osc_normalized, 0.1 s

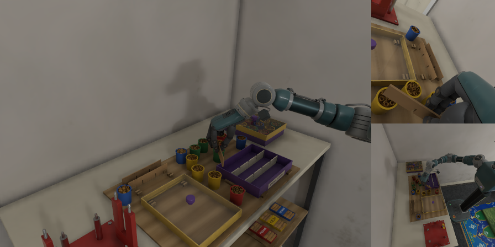R 593 -159 964, 9 6 -99, 66 74 10, 0, tips 15 39 124, 24 53 125, 6 54 125, -10 41 58, -21 41 53. Base. Camera 138 457 1412, 64 -64 -43, -70 -71 2

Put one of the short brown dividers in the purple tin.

[-0.079, -0.149, -0.006, -0.004, 0.007, 0.168, 1.00, 0.000, 0.000, 0.000, 0.000, 0.000, 0.000, 0.000, 0.000, 0.000, 0.000, 0.000, 0.000, 0.000, 0.000, 0.000, 0.000, 0.000, 0.000]
